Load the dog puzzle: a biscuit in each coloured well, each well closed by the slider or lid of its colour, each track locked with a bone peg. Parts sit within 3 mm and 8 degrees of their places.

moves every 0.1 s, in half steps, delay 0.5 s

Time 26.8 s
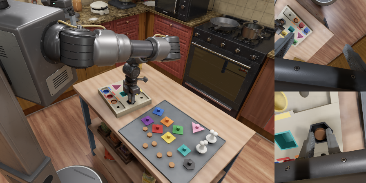C539 R496694467500600499553500415026e535590434 L419585465500600500408500539110e365496494

hold
hold
hold
hold
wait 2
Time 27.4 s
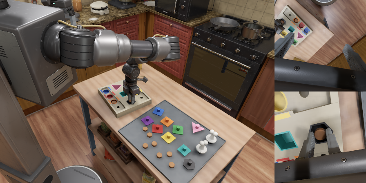C539 R496694467501600500553499415026e534591434 L419585465500600500408500539110e365496494

R500498500
R500496500
R502488494502498501500
R506478485502494501500
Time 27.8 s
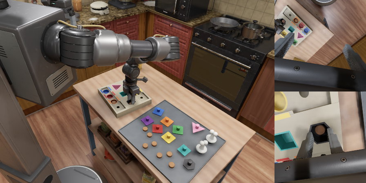C539 R496694467501600500553499415032e534591434 L419585465500600500408500539110e365496494

R513472466500484500500
R524474440498474501500
R532482419499466502500
R537488408500464500500
R537494406500464500500
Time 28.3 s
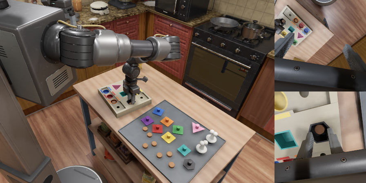C539 R497692466500600501554500416032e536589432 L419585465500600500408500539110e365496494

R537498406500464500500
R537502406500462500500
R537502408500462500500e527482408
R536506412498464499500e519488412
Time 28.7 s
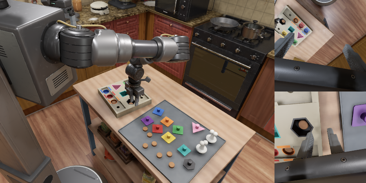C539 R503688452500600500570500429032e544585420 L419585465500600500408500539110e365496494

R531510421500464500500e514490417
R525516438500466500500
R518520457500470500500
R508518479500480500500
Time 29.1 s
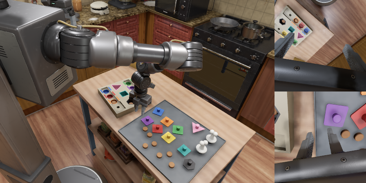C539 R511688433500600500586500449032e550583402 L419585465500600500408500539110e365496494

R502508492
hold
R500500500
hold
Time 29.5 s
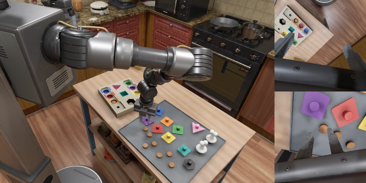C539 R516691420500600500596500470032e552582388 L419585465500600500408500539110e365497494

R500504500
R500520500
R498536499
R498540499
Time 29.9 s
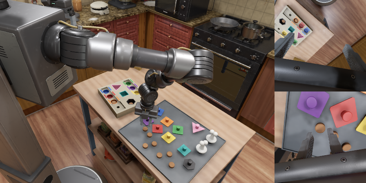C539 R516692419500600500597500474032e552582387 L419585465500600500408500539110e365496494

R500534500
R500520500
R500506500500500500500
hold
hold
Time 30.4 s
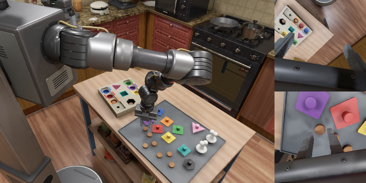C539 R516697419500600500597500474032e552586389 L419585465500600500408500539110e365496494

R500500500
hold
hold
hold
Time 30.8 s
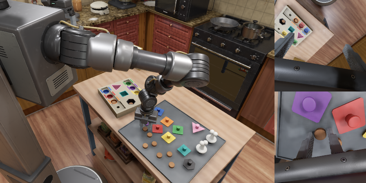C539 R516700419500600500597500474032e551587390 L419585465500600500408500539110e365496494

R501500498
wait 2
R500500500
hold
R500500500500500500492
hold
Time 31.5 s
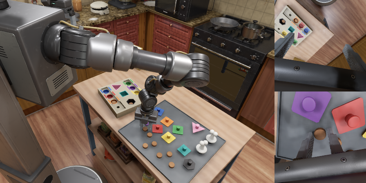C539 R517700419500600500597500474032e551587389 L419585465500600500408500539110e365496494

hold
hold
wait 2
R498480506500502500500
R497460518500504500500
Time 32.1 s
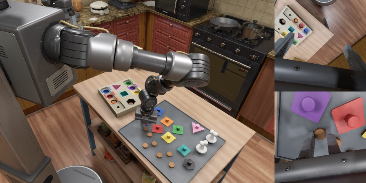C539 R517700419500600500597500474026e551587389 L419585465500600500408500539110e365496494

R493448550500514500500
R487450579500524500500
R484462606500528500500e490484593
R483478620500530500500
R482492622498530499500
R480498621498530499500
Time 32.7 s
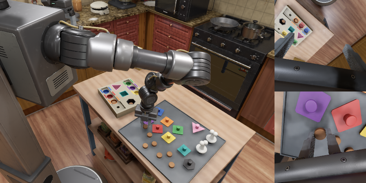C539 R516694423500600500596500470026e552584391 L420585465500600500408500539110e365496494

R480498621500528500500
R482498622502528501500
R483500620500530500500
R483502620500530500500
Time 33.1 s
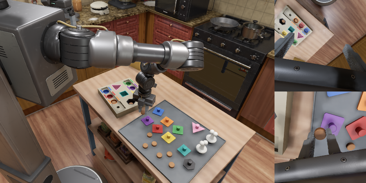C539 R513689445500600500588500452026e548583410 L419585465500600500408500539110e365496494

R483504611501530498500e443508582
R485506595501528498500e447506569
R489508572502526499500
R494512546502520501500
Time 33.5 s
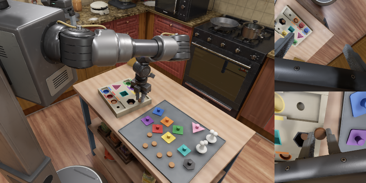C539 R509689469500600500576500435026e539585429 L419585465500600500408500539110e365496494

R497510520500512500500
R498504508
R500500500
hold
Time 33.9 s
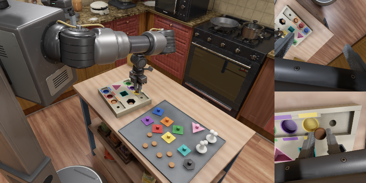C539 R505690489500600500562500421026e528587443 L419585466500600500408500539110e365496494

hold
hold
R502514501
R502530501
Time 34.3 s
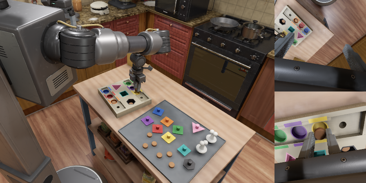C539 R505691492500600499557500418026e526589445 L419585465500600500408500539110e365496494

R500534500
R500526500
R498514499
hold
R500500500502500499500
hold
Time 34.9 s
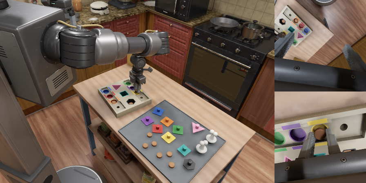C539 R505696492500600499557500418026e524591446 L419585465500600500408500539110e365496494

hold
hold
R500498500500500500506
hold
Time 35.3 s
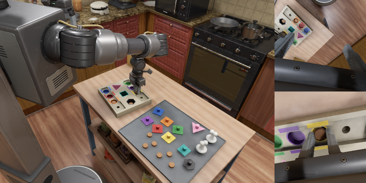C539 R505698492500600500557500418026e524593446 L419585465500600500408500539110e365496494

hold
hold
hold
R500498500
R500486500
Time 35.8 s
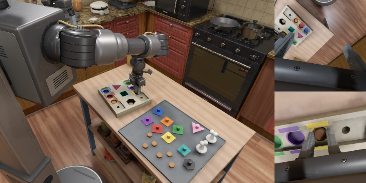C539 R505698492500600500557500418032e524593445 L419585465500600500408500539110e365496494

R501466498
R504458476
R510464439
R517478403
R523490384
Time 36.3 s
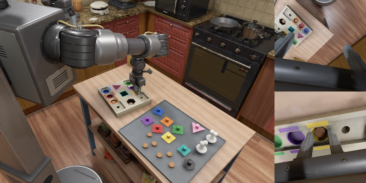C539 R505697491500600500557500418032e525592445 L419585465500600500408500539110e365496494

R524500378e559488410
R522502378499502502500
R521500381
R522500380
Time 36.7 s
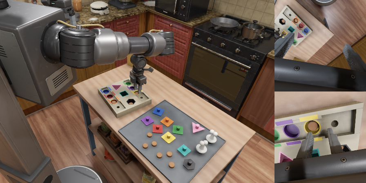C539 R507690482501600501557500418032e533587437 L419585466500600500408500539110e365496494

R521500381
R522500380
R524500380
R524500380
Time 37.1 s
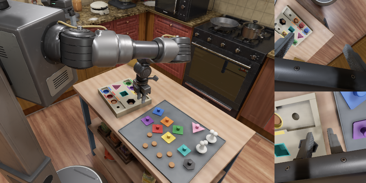C539 R512690457500600501557501418032e545586418 L420585465500600500408500539110e365497494

R522500386
R519500397
R515506419
R511514445
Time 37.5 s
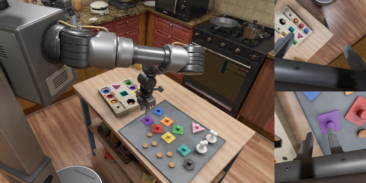C539 R517690434500600501557501418032e551584396 L419585465500600500408500539110e365497494

R505516472
R503510490
hold
hold
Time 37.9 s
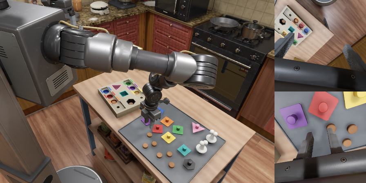C539 R521690413500600501557501418032e553581376 L419585465500600500408500539110e365496494

hold
hold
hold
R500520500e500506516
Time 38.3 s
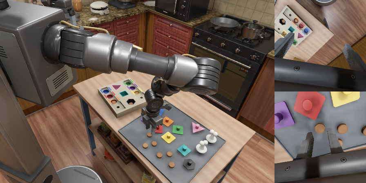C539 R522692409500600500557500418032e552581373 L419585465500600500408500539110e365496494

R498538499
R498542501
R500534500
R500518500
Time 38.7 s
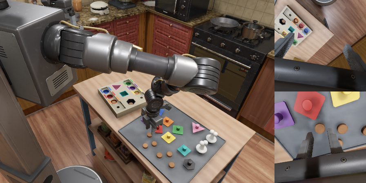C539 R522692409500600500557500418032e552581373 L419585465500600500408500539110e365496494

hold
R500500500
hold
hold
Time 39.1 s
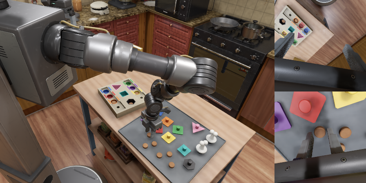C539 R522700409500600500557500418032e552585377 L419585465500600500408500539110e365496494

R500500500498500499492
hold
hold
hold
hold
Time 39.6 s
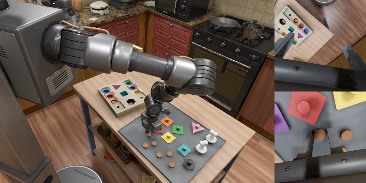C539 R522700409500600500557500418032e552585377 L419585465500600500408500539110e365496494

hold
R497480505
R490462514
R472448536
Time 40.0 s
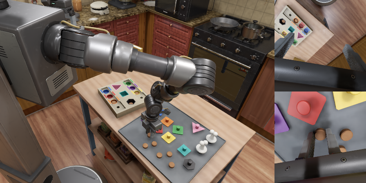C539 R522701409500600500557500418026e552585377 L419585465500600500408500539110e365496494

R452450558
R435460580
R429476589500500500500
R427490595e477522633
R426498592e468520636
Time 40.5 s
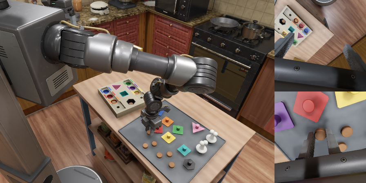C539 R520695412500600500557500418026e552583378 L420585465500600500408500539110e365496494

R426500590e458518634
R425500588
R426498592
R426500592
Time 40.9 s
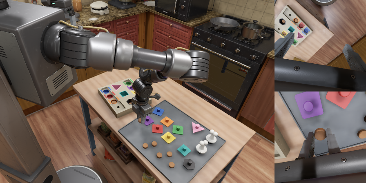C539 R506689429500600500557500418026e550586399 L419585465500600500408500539110e365496494

R425500594
R426500592
R426500590
R429502589e422502583
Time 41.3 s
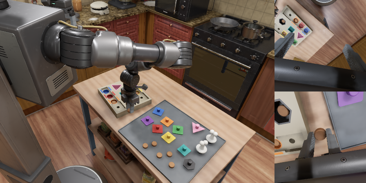C539 R491689447500600500557500418026e540590425 L419585465500600500408500539110e365496493

R433504581
R444506572
R458510551
R472512534
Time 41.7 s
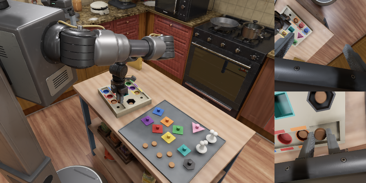C539 R476689465500600500557500418026e526593443 L419585465500600500408500539110e365496494

R488508515
hold
hold
hold
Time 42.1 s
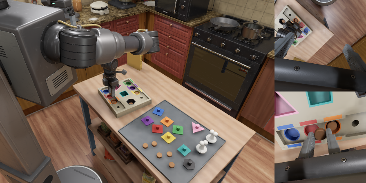C539 R464690479500600500557500418026e513593455 L419585465500600500408500539110e365496494

hold
R500514500
R500528500
R501534498
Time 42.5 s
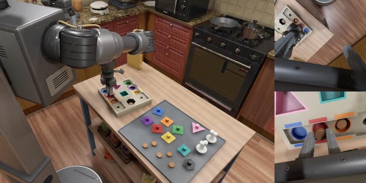C539 R463691481500600500557500418026e510594456 L419585465500600500408500539110e365496494

R501526498
R500516500
hold
hold
hold
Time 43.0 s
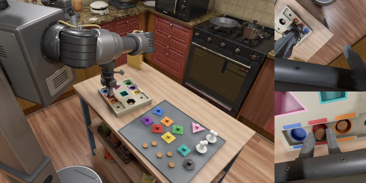C539 R463695481500600500557500418026e510597456 L419585465500600500408500539110e365496494

hold
R500498500500500500506
hold
R500500500
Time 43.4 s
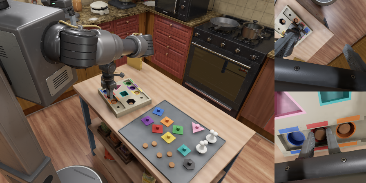C539 R463698481500600500557500418026e509598456 L419585465500600500408500539110e365496494

hold
hold
R500498500
R500492500
R501476498
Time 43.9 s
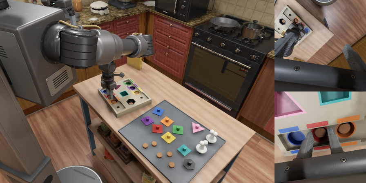C539 R463698481500600500557500418032e509598456 L419585465500600500408500539110e365496494

R504462493
R519462466
R538470436
R553484411
R557494401e571492436
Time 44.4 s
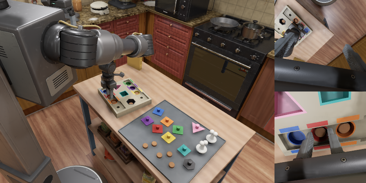C539 R463696481500600500557500418032e510597456 L419585465500600500408500539110e365496494

R559500396e571494428
R558500398
R558502399
R556500399
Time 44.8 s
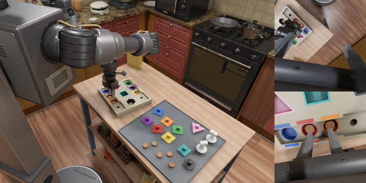C539 R469690471500600500557500418032e520594449 L419585465500600500408500539110e365496494

R558500398500502500500
R561500396
R558500398
R558500399e544480375
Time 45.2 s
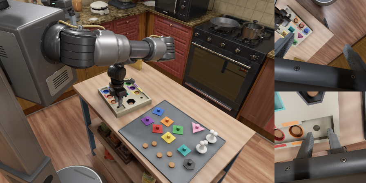C539 R481690450500600500557500418032e534593434 L419585465500600500408500539110e365496494

R558500398e537472367
R558500399
R558500398
R558500399
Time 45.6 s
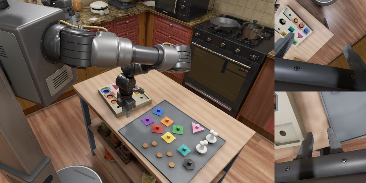C539 R493690430500600501556501417032e545592411 L420585465500600500408500539110e365496494

R554500407
R546502421500502500500
R531508446
R518516470
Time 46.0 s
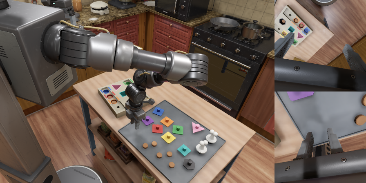C539 R505690410500600500556500417032e552586384 L419585465500600500408500539110e365496494

R507514487
hold
hold
hold
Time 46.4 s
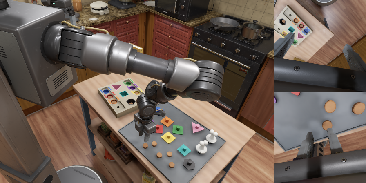C539 R515690394500600500555500417032e551579362 L419584465500600500408500539110e365496494

hold
hold
hold
R498498501
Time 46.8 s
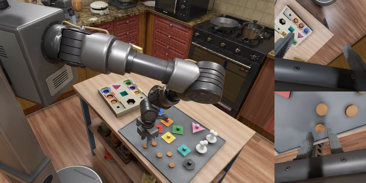C539 R516692393500600500555500417032e551579361 L419585465500600500408500539110e365496494

hold
hold
hold
R500520500
R500540500
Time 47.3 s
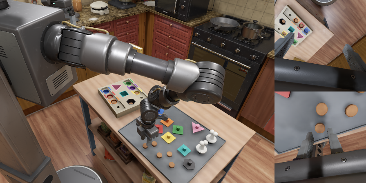C539 R516692393500600500555500417032e551579361 L419585465500600500408500539110e365496494

R500544500
R500534500
R500518500
hold
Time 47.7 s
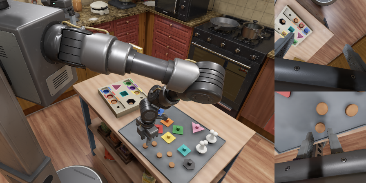C539 R516693393500600500555500417032e551579362 L419585465500600500408500539110e365496494

hold
hold
hold
R499500502500500500492
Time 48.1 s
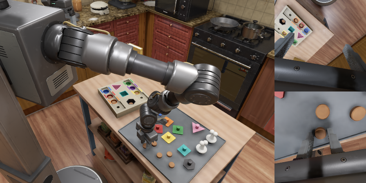C539 R516700393500600500555500417032e551584365 L420585465500600500408500539110e365496494

hold
hold
hold
hold
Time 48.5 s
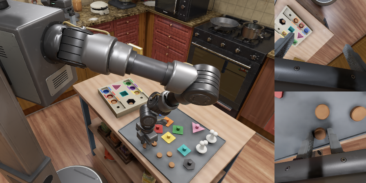C539 R516700393500600500555500417032e551584365 L419585465500600500408500539110e365496494

hold
R498480506
R494460515
R486448544
R476448574e508502562
R467462601e511512608
